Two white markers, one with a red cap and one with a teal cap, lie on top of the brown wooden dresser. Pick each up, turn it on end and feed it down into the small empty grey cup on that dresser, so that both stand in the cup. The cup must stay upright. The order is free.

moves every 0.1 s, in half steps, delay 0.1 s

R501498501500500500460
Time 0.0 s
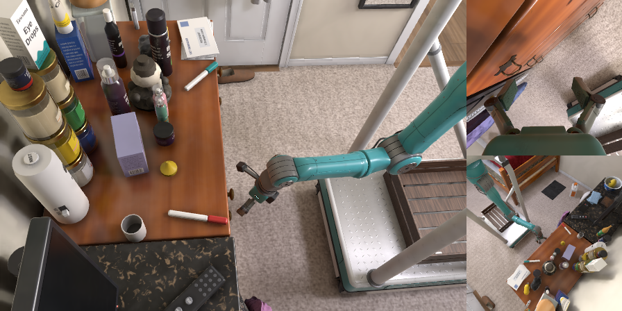C557 R525770376468595503554515583096

R507486507497506500460
R516466521490514498460
R521444535485522498500
R522428545479530497460
R518414551475538499467
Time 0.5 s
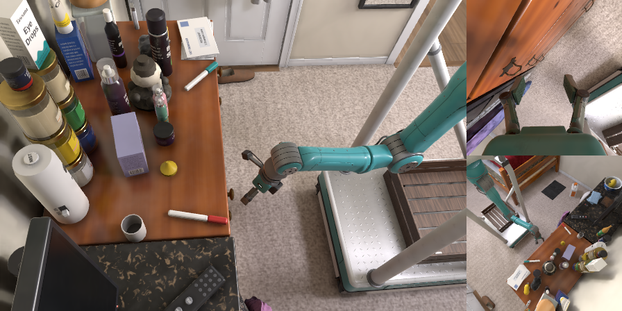C557 R528762382469595499564522574061

R514404557472542498500
R508400560472544501500
R500398559470544503500
R494398559471544504500
R490396560474542507500
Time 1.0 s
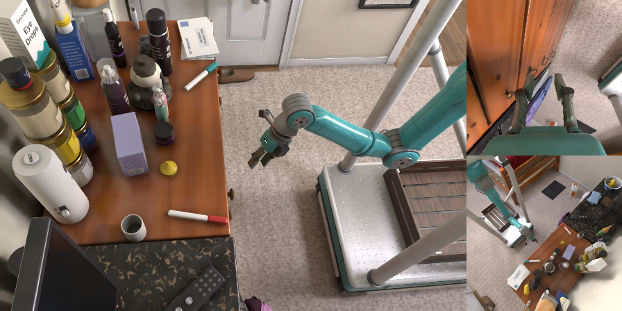C557 R530736397464592486585538535038

R487396560475540509500
R481394560474538510500
R476396557474536510500
R470398556474534510500
R460402557474534507500
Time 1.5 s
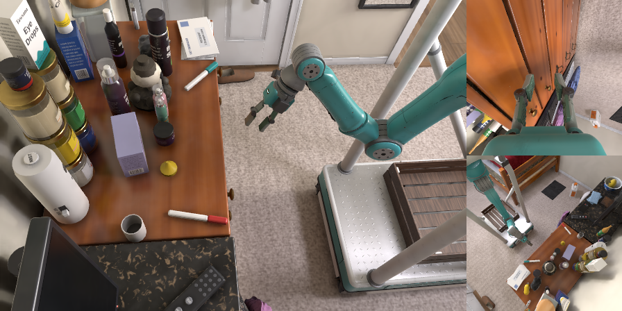C557 R525708413450584479587549492038

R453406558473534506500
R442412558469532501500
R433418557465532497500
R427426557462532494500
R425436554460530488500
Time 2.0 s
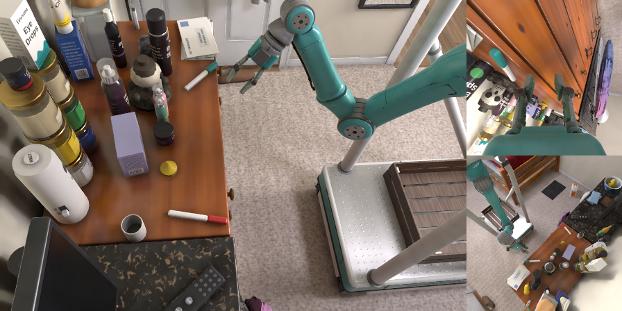C557 R510685429442577472578542453038

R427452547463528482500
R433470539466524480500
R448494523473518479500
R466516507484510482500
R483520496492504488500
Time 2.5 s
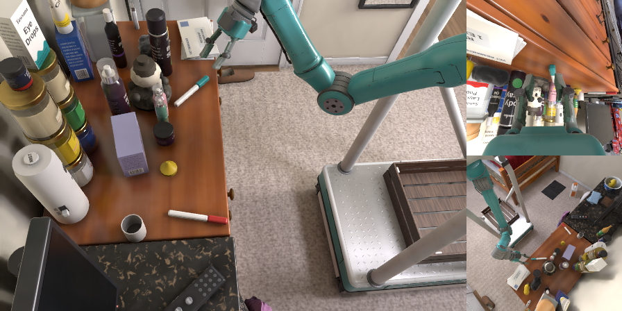C557 R492677439449576461569509428038

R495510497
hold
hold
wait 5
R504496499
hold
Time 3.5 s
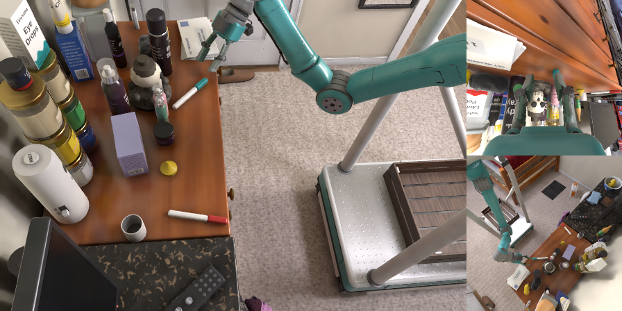C557 R491680439451577459569506428038

hold
R503496497
R501492486503496503500
R499490474504490504500
R495492461505486506500
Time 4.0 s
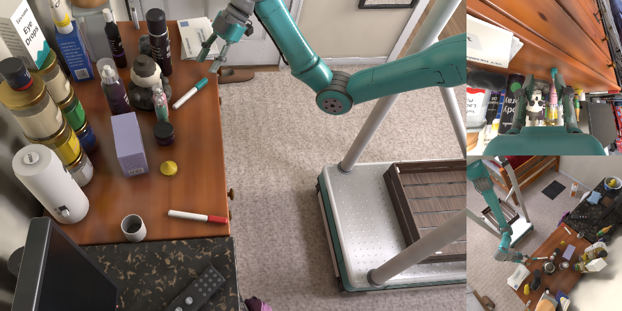C557 R491679437451577459570507429038

R493496453507484505500
R490508456504486499500
R489518467502492493500
R494522481500496494500
R499520493499498496500
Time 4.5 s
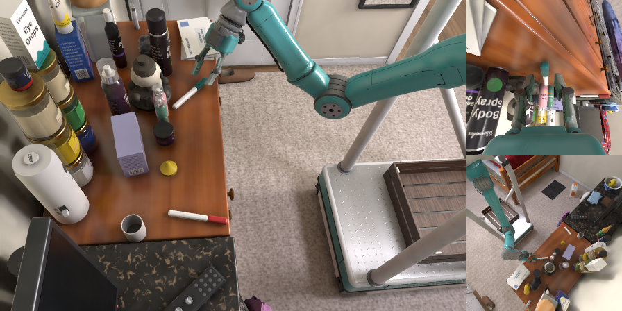C557 R488681427456579457578509438038

R500514497499500496500
R501508499
hold
hold
R501498499500500500486
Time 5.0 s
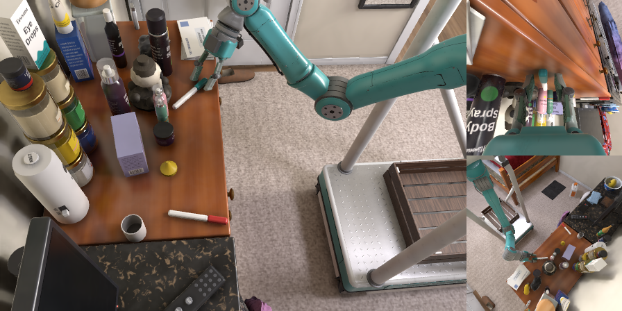C557 R487685426458580456578507438038

hold
hold
hold
hold
hold
R503496500500500500488
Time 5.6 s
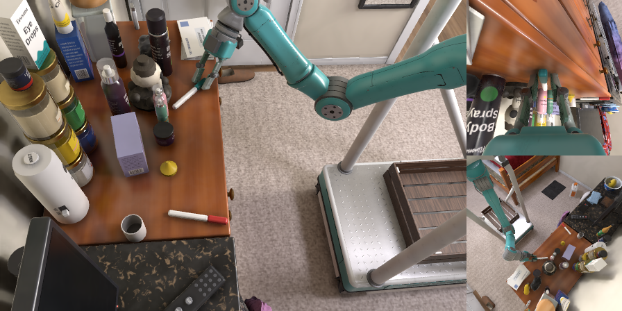C557 R487685426458580456578507438024

hold
hold
hold
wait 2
R502478493504492510500
R504458483510484520500
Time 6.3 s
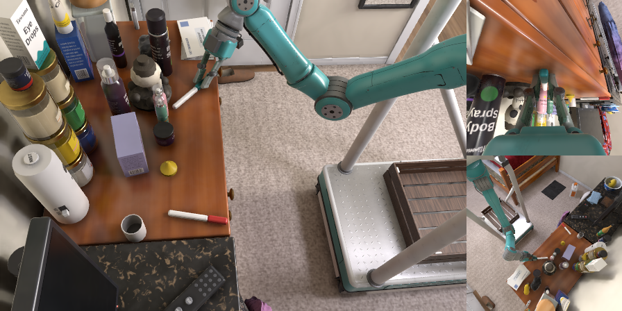C557 R487685426458580456578507438014

R505450469516472526500
R504452453522462531500
R503454444527456533500
R502458436531452534500
R498460432535452533500
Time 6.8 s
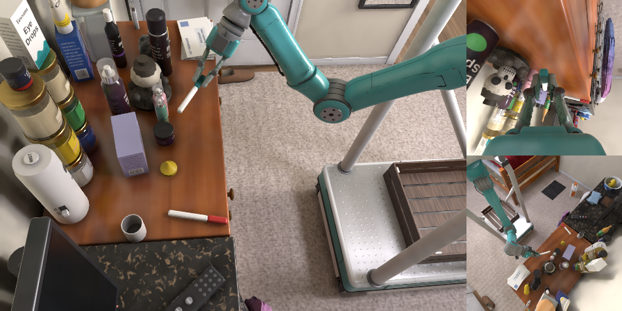C557 R488673416452576457587536466014

R494464425536452532500
R489464416538454533500
R482466411538458533500
R478466407541464531500
R474466402544468531500
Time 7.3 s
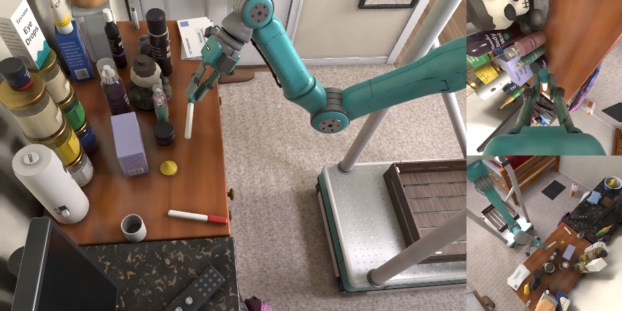C557 R484664395447575461575563520014

R473466398545470529500
R472466396545472529500
R473466398547472528500
R476466401547472528500
R479466401548470527500
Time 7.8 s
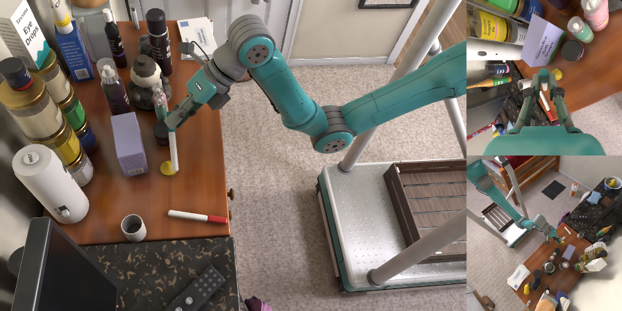C557 R476655368436573477545560566014

R480466403550468525500
R481468404551468524500
R482470408551470521500
R486472418547474520500
R487474431543478518500
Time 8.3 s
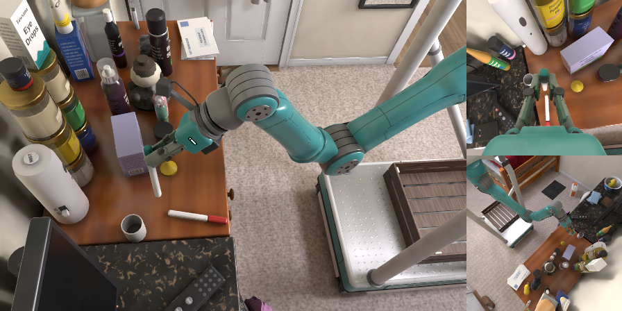C557 R469647341426566490511526596014

R490480447535482515500
R495486461523488511500
R498490480511494506500
hold
hold
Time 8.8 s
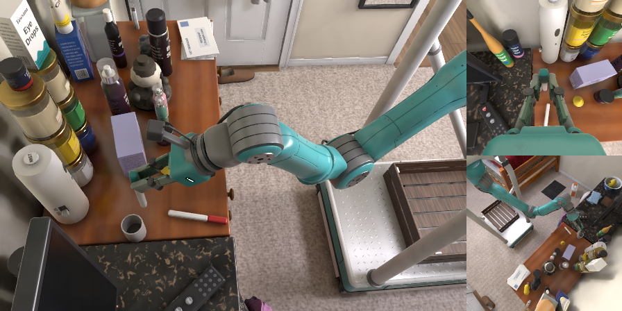C557 R467643328420560497496499600014

hold
hold
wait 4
R503496506
R501496507
hold
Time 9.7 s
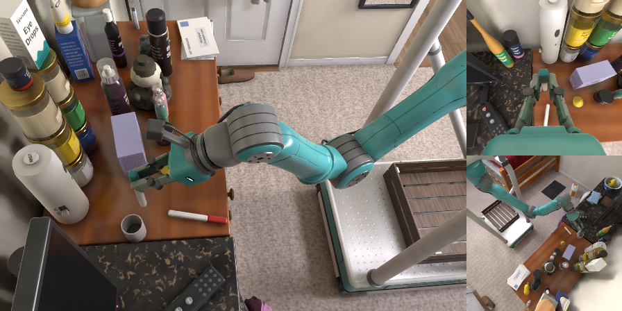C557 R467643328420560497495499600014

hold
R492494488
R481490476501500499500
R475492469
R471496467500500494500
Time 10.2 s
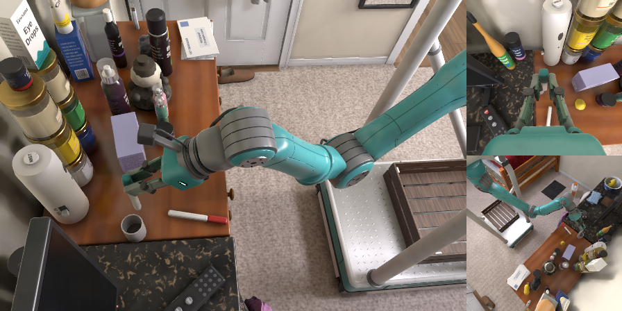C557 R463642325420560497495499600014

R472506474499498490500
R475514484501498486500
R479526495501500483500
R486532499499500484500
R491536502501500489500
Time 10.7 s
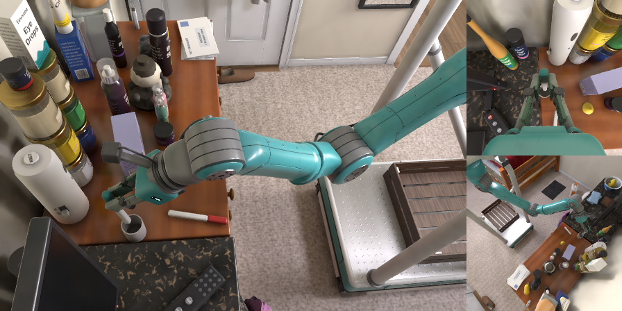C557 R456647320428569497495499600014

R494538500500498492500
R497538500
R500536503
R501528504
R501516504
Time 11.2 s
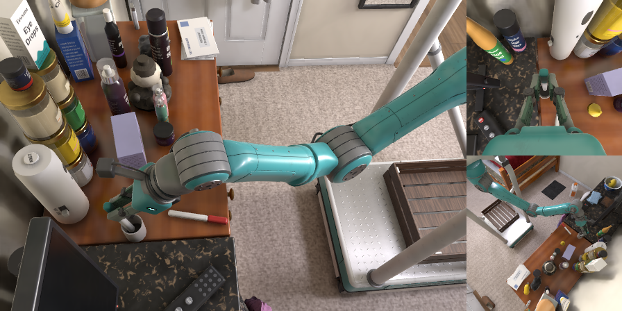C557 R454658320432573497494499600014

R501510501
R503506500
hold
R503498503
hold
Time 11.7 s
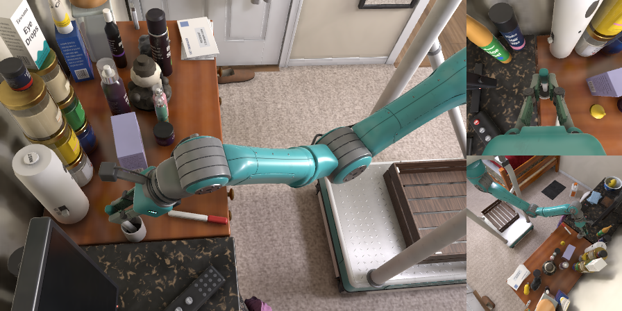C557 R454661320432573497494499600014

hold
hold
hold
R503496500
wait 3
R503496500500500500524
hold
hold
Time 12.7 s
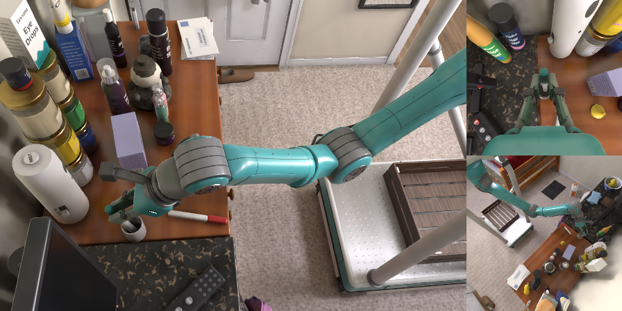C557 R454661320432573497494499600014

R501498501
hold
hold
hold
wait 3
R520478504497504500493
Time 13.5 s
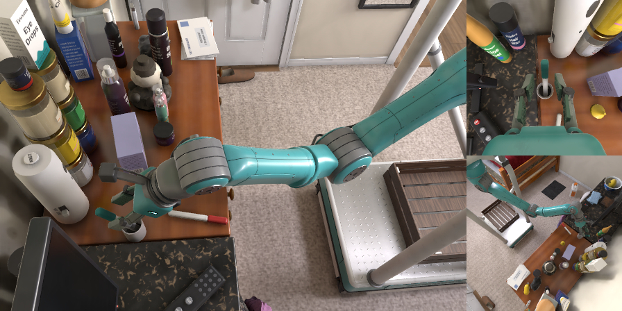C557 R454661320432573497494499600038

R538462504494508500500
R545464502483520499500
R545476505469532498500
R542486505462542496500
R537496505458546495500
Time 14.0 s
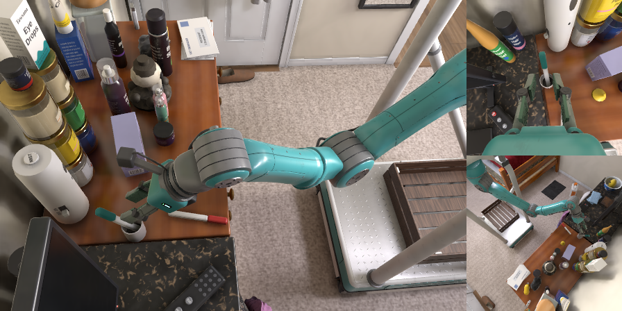C557 R463654320432573497509512599031

R534500505456548496500
R532502506456548496500
R532502506456548496500
R532502506456548496500
R532504506456548496500
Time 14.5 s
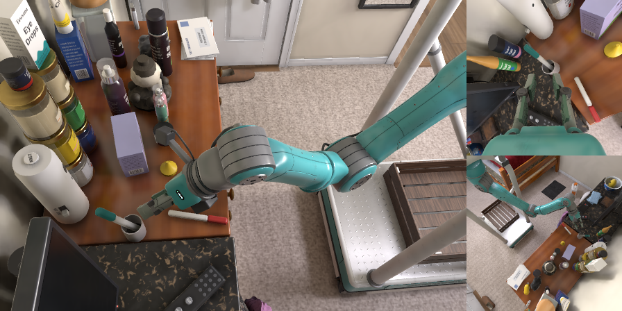C557 R472655321433574497549547573031

R532504506456548496500
R534504505456548496500
R534504505456548496500
R535504506456548496500
R536504508456548496500
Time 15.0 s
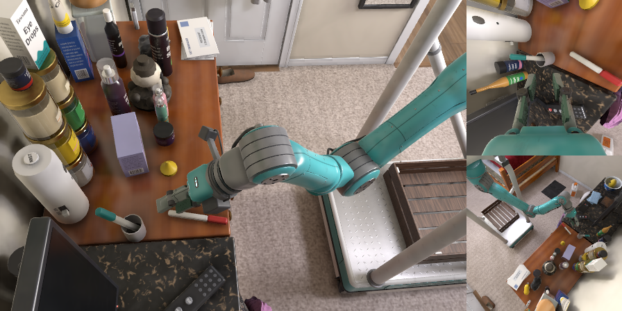C557 R480657322433574497572566520031

R536504508456550496500
R536504508458550495500
R535508506458548495500
R535508506458548495500
R535508506458548495500
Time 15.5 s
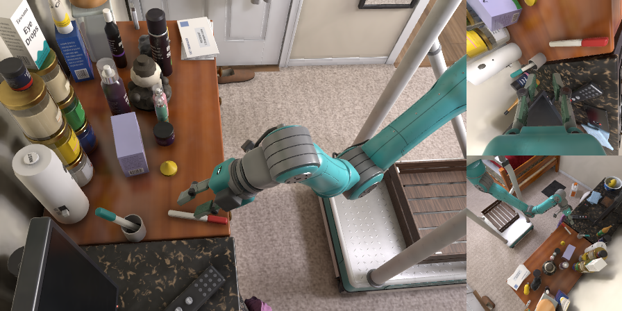C557 R490659324434575497570559460031

R535508506458548495500
R534510508458548495500
R531512507458550495500
R531510507458550495500
R531512507458550495500
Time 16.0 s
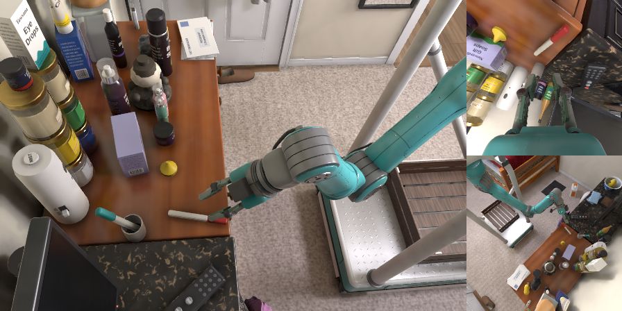C557 R499662325435576496542531415031

R531516507459550494500
R527522506461548492500
R519536507467544490500
R511544506475538487500
R503546506487526488500
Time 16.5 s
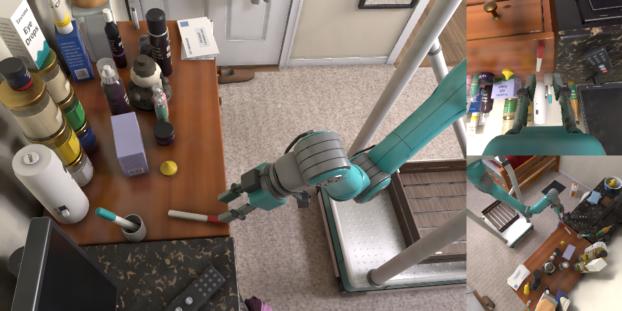C557 R505669326438579497499495400031

R496542504496512490500
R497524503499504493500
hold
hold
hold
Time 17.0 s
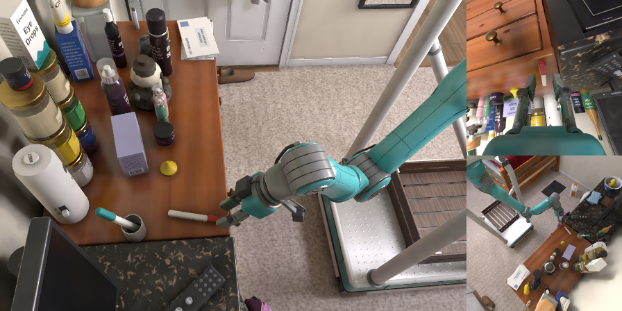C557 R505678327445583499486489402031

R501496501
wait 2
R494508503501500499500
R484520503503500497500
R483526505504498496500
R487524504505498493496
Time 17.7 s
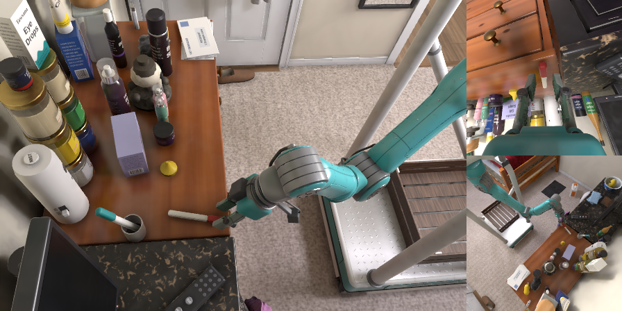C557 R503681327446584500486491401031

R494518503
R499510501
R501504501
hold
R501498501500500500484
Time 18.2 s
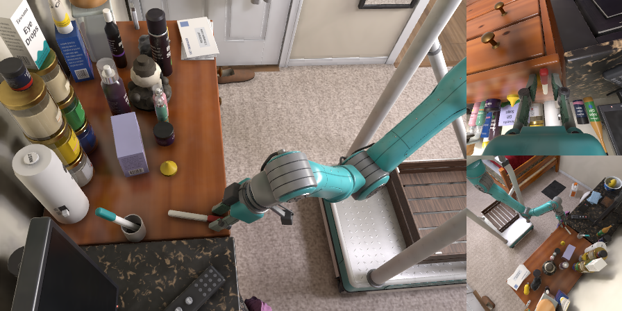C557 R501685328448585501487493401027

hold
hold
hold
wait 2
R500476500491506502500
R495458497483516505500
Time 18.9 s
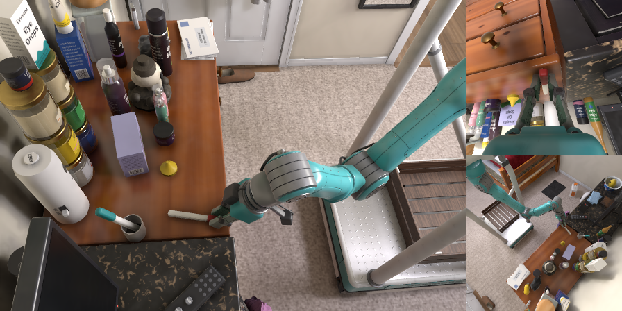C557 R501685327448585501486493401014

R487452498471526504500
R482458498463532504500
R477460499456538502500
R475462496452542500500
R475462496450542499500
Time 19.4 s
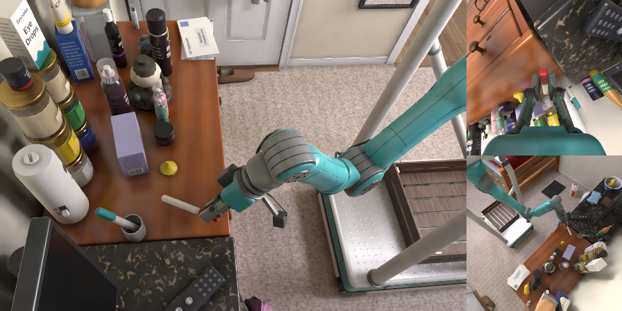C557 R496673327444582490460462417014

R476464497449540497500
R475462499449540497500
R475462496449540494500
R473460497449540492500
R473458497448538490500
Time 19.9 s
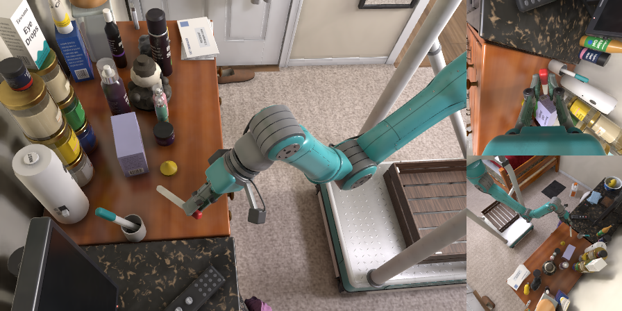C557 R488664325440576475433435463014

R475460496448538487500
R473460497448538484500
R476460497448536484500
R476460497447534483500
R475464499447534480500
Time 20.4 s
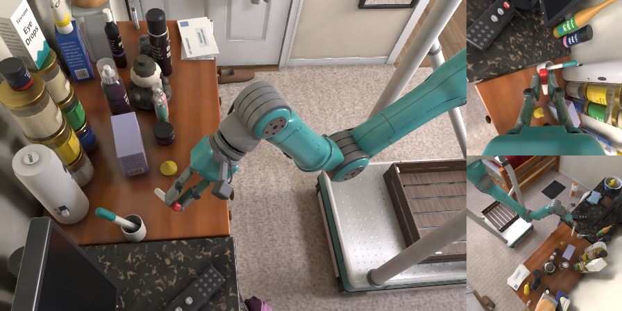C557 R481654324438568461422441521014

R475464499447532480500
R475466499449532479500
R473470497449530479500
R475474496453526480500
R476480497457522482500
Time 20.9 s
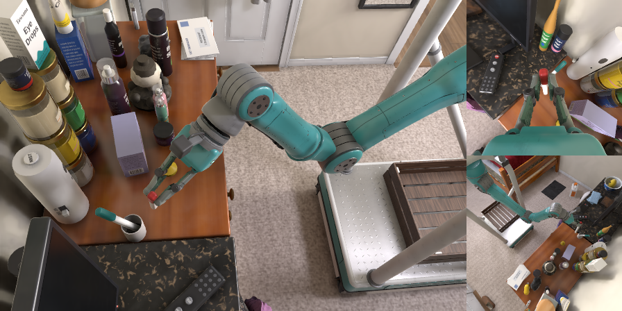C557 R473645323437558449427478564014

R479486497467518487500
R485492498476514492500
R493494498486506496500
R499496501
hold
